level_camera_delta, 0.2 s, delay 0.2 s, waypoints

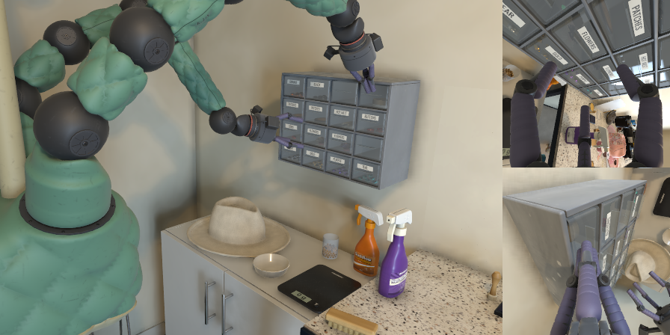R 323 109 1128, 47 77 43, -15 56 -82, 2. L 142 266 1224, 89 24 39, 22 -97 9, 82. Camera 722, 1 29 96, 100 -2 0

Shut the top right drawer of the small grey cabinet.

R466493469500500500540 L500500500500500500500
